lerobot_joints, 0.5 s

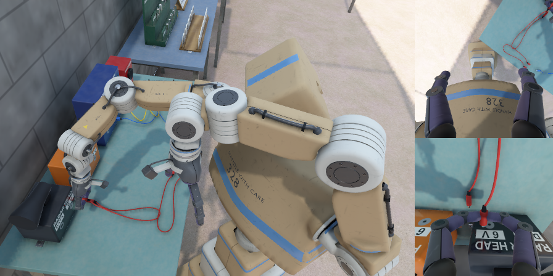R joints 91 39 -114 71 -65 1 70, 473 -396 65, 9 -7 -99, 59 81 0, 6, tips 0 -12 128, 0 11 129. L joints 165 -15 -125 80 -20 78 -54, 283 -29 452, 0 0 -100, 0 -100 0, 126, tips 0 75 146, 0 -74 147. Torso joints 560. Base. Camera 486 309 1037, -42 -57 -71, -85 53 8
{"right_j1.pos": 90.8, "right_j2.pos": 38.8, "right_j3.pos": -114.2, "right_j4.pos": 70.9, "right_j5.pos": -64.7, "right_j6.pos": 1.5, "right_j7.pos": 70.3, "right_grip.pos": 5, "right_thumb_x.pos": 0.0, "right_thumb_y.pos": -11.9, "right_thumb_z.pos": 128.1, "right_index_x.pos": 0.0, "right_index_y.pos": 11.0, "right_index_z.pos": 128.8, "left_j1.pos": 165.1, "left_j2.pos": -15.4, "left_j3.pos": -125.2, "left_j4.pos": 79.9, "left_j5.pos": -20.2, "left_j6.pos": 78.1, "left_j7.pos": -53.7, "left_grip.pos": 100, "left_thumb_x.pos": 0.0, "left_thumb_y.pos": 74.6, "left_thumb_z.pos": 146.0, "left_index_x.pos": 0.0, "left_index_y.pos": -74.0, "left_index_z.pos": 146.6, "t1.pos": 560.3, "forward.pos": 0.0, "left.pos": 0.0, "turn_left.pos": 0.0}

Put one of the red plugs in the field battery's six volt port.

{"right_j1.pos": 93.9, "right_j2.pos": 59.3, "right_j3.pos": -117.8, "right_j4.pos": 89.4, "right_j5.pos": -63.2, "right_j6.pos": -4.0, "right_j7.pos": 68.6, "right_grip.pos": 0, "right_thumb_x.pos": 0.0, "right_thumb_y.pos": 7.2, "right_thumb_z.pos": 114.6, "right_index_x.pos": 0.0, "right_index_y.pos": -19.1, "right_index_z.pos": 104.7, "left_j1.pos": 165.0, "left_j2.pos": -15.4, "left_j3.pos": -125.4, "left_j4.pos": 79.8, "left_j5.pos": -20.2, "left_j6.pos": 78.1, "left_j7.pos": -53.8, "left_grip.pos": 100, "left_thumb_x.pos": 0.0, "left_thumb_y.pos": 74.6, "left_thumb_z.pos": 146.0, "left_index_x.pos": 0.0, "left_index_y.pos": -74.0, "left_index_z.pos": 146.6, "t1.pos": 560.0, "forward.pos": 0.0, "left.pos": 0.1, "turn_left.pos": 0.0}
